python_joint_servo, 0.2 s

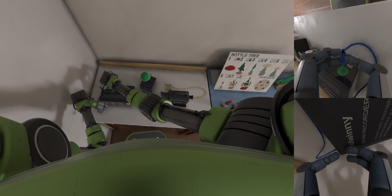R joints -47 34 47 -27 -49 -88, 546 281 74, 4 50 -87, -92 35 16, 14, tips 0 -16 129, 12 14 129, -12 15 131. L joints 24 -9 101 -4 -87 -126, 371 288 35, -8 -54 -84, 20 81 -55, 7, tips 0 13 128, 12 -11 131, -12 -11 131. Torso joints 695. Base. Camera 84 -7 895, 37 -3 -93, -9 -100 0
right.servo_j([-0.814, 0.595, 0.821, -0.473, -0.863, -1.533])
right.gripper.move(0.014)
right.move_thumb(0.000, -0.016, 0.129)
right.move_index(0.012, 0.014, 0.129)
right.move_middle(-0.012, 0.015, 0.131)
left.servo_j([0.421, -0.153, 1.770, -0.070, -1.512, -2.197])
left.gripper.move(0.007)
left.move_thumb(0.000, 0.013, 0.128)
left.move_index(0.012, -0.011, 0.131)
left.move_middle(-0.012, -0.011, 0.131)
torso.move(0.695)
base.move(0.000, 0.000, 0.000)

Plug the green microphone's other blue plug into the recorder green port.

right.servo_j([-0.816, 0.609, 0.763, -0.496, -0.822, -1.498])
right.gripper.move(0.019)
right.move_index(0.012, 0.023, 0.140)
left.servo_j([0.422, -0.147, 1.763, -0.070, -1.512, -2.199])
left.gripper.move(0.000)
left.move_thumb(0.000, 0.006, 0.125)
left.move_index(0.012, -0.004, 0.127)
left.move_middle(-0.012, -0.004, 0.127)
torso.move(0.694)
